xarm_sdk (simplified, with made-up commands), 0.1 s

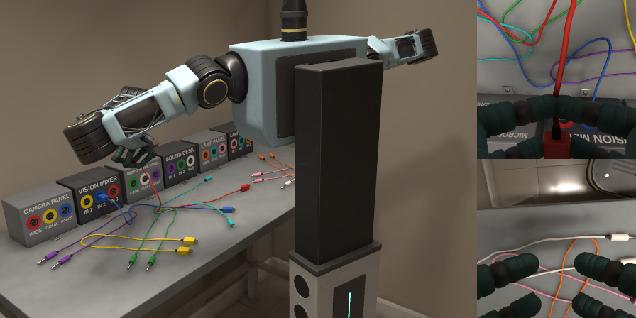R 332 -368 140, 0 0 -100, -26 97 0, 24, tips 19 -20 109, 19 20 109, -19 20 109, -19 -20 109. L 422 305 169, 21 3 -98, -31 95 -4, 0, tips 19 5 107, 19 -5 108, -19 -14 108, -19 15 108. Base. Camera -845 714 641, 81 -49 -33, -53 -85 -4
right.set_servo_cartesian([332.3, -367.6, 140.3, 179.9, 0.0, -165.1])
right.set_gripper_position(181)
right.move_thumb(18.6, -19.8, 108.7)
right.move_index(18.6, 20.2, 108.9)
right.move_middle(-18.6, 19.7, 109.1)
right.move_ring(-18.6, -20.0, 109.1)
left.set_servo_cartesian([422.3, 304.5, 169.0, -177.7, 12.0, -161.3])
left.set_gripper_position(0)
left.move_thumb(18.6, 4.6, 106.7)
left.move_index(18.6, -5.2, 107.6)
left.move_middle(-18.6, -14.5, 107.6)
left.move_ring(-18.6, 15.4, 107.6)
base.move(0.0, 0.0, 0.0)

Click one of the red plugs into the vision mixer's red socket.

right.set_servo_cartesian([331.8, -367.6, 140.2, 179.9, -0.1, -165.1])
right.set_gripper_position(183)
right.move_thumb(18.6, -19.9, 108.8)
right.move_index(18.6, 20.5, 109.1)
right.move_middle(-18.6, 19.6, 108.8)
right.move_ring(-18.6, -19.7, 108.7)
left.set_servo_cartesian([427.6, 314.7, 97.3, -179.5, 1.8, -162.0])
left.move_thumb(18.6, -9.1, 94.1)
left.move_index(18.6, 15.4, 84.9)
left.move_middle(-18.6, 7.8, 84.9)
left.move_ring(-18.6, -7.5, 86.6)
base.move(0.1, 0.3, 0.0)
